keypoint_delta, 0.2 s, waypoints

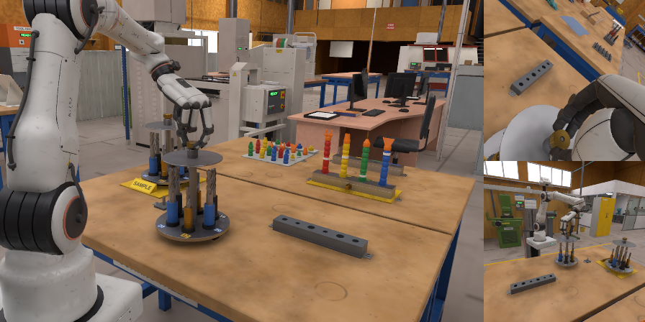R -133 258 1081, 0 100 1, 89 0 -45, 24, tips 21 43 176, 34 88 178, 8 88 178, -15 61 80, -31 60 72. Base. Camera 539, 1 28 96, 100 -3 0

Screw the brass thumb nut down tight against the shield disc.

R500500503520500499479500494t503524492i498487496m499489495r500500500l501500500 B500500500
